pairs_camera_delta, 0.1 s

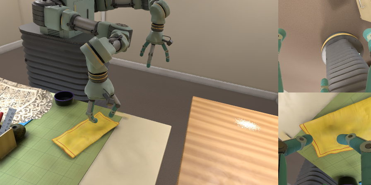R -135 76 761, -4 81 58, -100 -3 -3, 102, tips 0 -33 146, 29 17 147, -95 55 130. L 69 -170 1090, -11 86 51, -29 46 -84, 142, tips 0 82 147, 71 -41 147, -71 -41 147. Camera 1273, 10 -86 -50

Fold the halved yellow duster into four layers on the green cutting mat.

R: position x=-46 y=+4 z=-3 rotation rx=-4.0 ry=-8.2 rz=-1.7 grip=+1 thumb thumb_x=+0 thumb_y=+0 thumb_z=+0 index index_x=+0 index_y=+0 index_z=+0 middle middle_x=+1 middle_y=+0 middle_z=+1 | L: position x=+0 y=+0 z=+0 rotation rx=-0.1 ry=+0.0 rz=+0.0
